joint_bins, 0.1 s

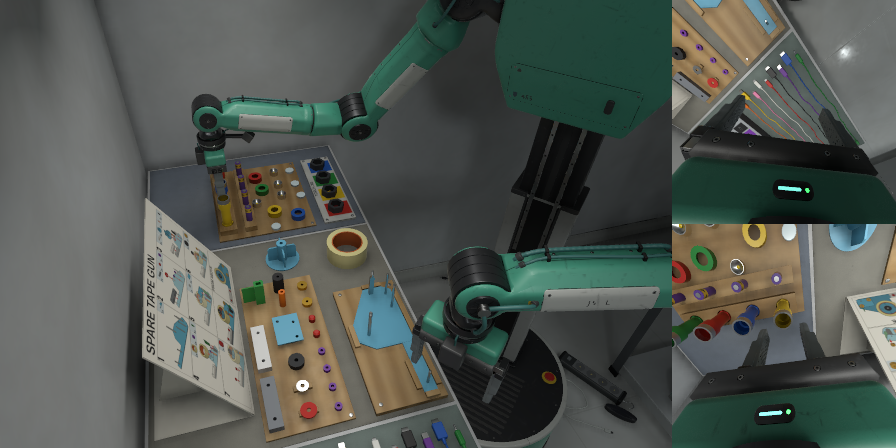R joints 9 32 38 74 19 -101 -1, 414 -721 153, 1 0 -100, 64 77 1, 46. L joints 72 15 -87 74 74 -83 59, 652 31 253, 0 0 -100, 0 100 0, 110. Torso joints 930. Base. Camera 1105 118 929, -62 -42 -66, -57 82 1

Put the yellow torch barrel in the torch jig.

128 128 128 127 128 129 127 106 128 128 128 128 128 128 128 255 128 128 128 128
